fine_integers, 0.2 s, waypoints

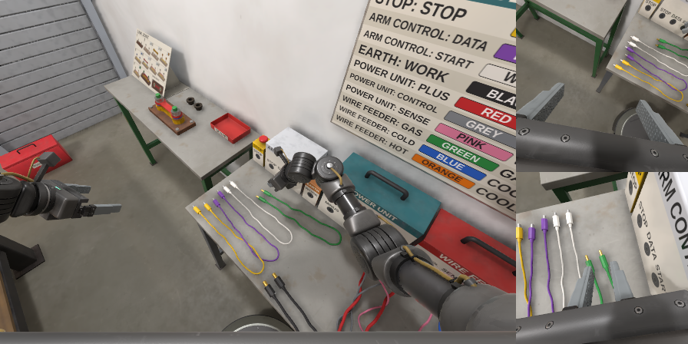R 634 -61 126, 39 34 -86, 71 -70 4, 26. L 440 416 315, 51 -27 -82, -48 -88 0, 110. Base. Head 0 51. Camera 126 0 820, 62 0 -78, 0 -100 0
63405,-6052,12631,-26455,-11253,-7581,2592,44008,41553,31495,27751,-7052,8772,11000,0,0,0,-10,8967

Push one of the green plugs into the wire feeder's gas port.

64890,-6506,11653,-25444,-12483,-6778,2592,43955,41570,31491,27725,-7108,8705,11000,2,0,-1,-10,8956
